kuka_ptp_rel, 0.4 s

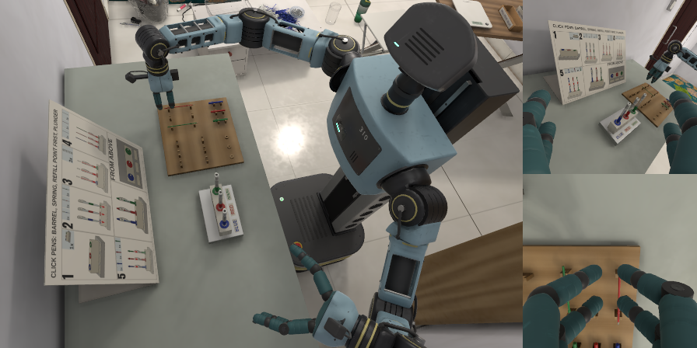R joints 83 44 -73 66 -98 98 -70, 583 -322 73, 1 3 -100, 0 -100 -3, 14, tips 18 -15 131, 19 15 131, -19 15 131, -19 -15 131. L joints 21 45 37 117 -77 93 -91, 434 321 306, 61 -73 -30, -66 -68 32, 112, tips 19 66 131, 19 -66 131, -19 -66 131, -19 66 131. Torso joints 539. Base. Camera 556 362 875, -23 -41 -88, -96 27 12

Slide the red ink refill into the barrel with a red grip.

R: PTP_REL {A1 -0.45, A2 -0.59, A3 -0.39, A4 -1.56, A5 -0.61, A6 -0.60, A7 -0.85}
R: GRIP(14.0)
L: PTP_REL {A1 0.00, A2 -0.01, A3 -0.01, A4 -0.05, A5 -0.01, A6 0.00, A7 -0.04}
